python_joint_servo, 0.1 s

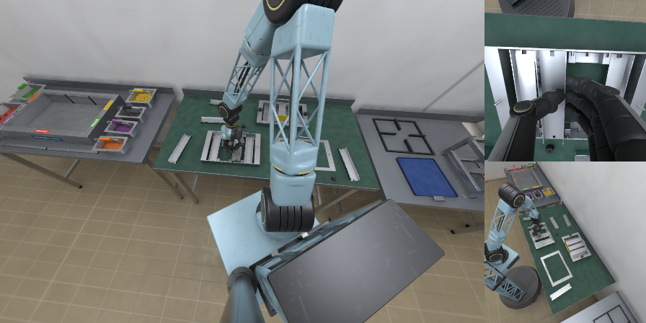R joints 26 31 26 131 -27 26 -37, 523 -25 68, -5 2 -100, 53 85 -1, 0, tips 0 -12 175, 30 8 178, 0 9 177, -30 9 178. Torso joints 552. Base. Camera 1 173 837, 46 -23 -86, -44 -90 0
arm.servo_j([0.457, 0.538, 0.448, 2.286, -0.471, 0.460, -0.638])
arm.gripper.move(0.000)
arm.move_thumb(0.000, -0.012, 0.175)
arm.move_index(0.030, 0.008, 0.178)
arm.move_middle(0.000, 0.009, 0.177)
arm.move_ring(-0.030, 0.009, 0.178)
torso.move(0.552)
base.move(0.000, 0.000, 0.000)

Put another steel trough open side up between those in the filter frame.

arm.servo_j([0.458, 0.557, 0.445, 2.273, -0.473, 0.464, -0.643])
arm.move_thumb(0.000, -0.002, 0.170)
arm.move_index(0.030, 0.001, 0.175)
arm.move_middle(0.000, 0.004, 0.176)
arm.move_ring(-0.030, 0.003, 0.175)
